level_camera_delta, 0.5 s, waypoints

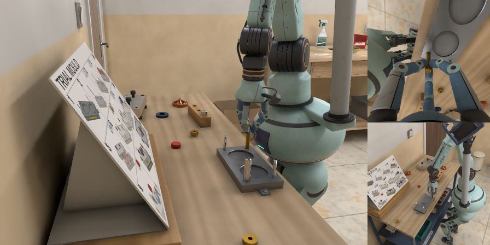R 194 340 837, 1 100 1, -100 1 -2, 5, tips 0 -11 146, 8 5 146, -10 6 145. Base. Camera 428, 0 36 93, 100 0 0

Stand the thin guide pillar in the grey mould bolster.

R500518500500500500510t500521487i474485479m525485480 B500500500
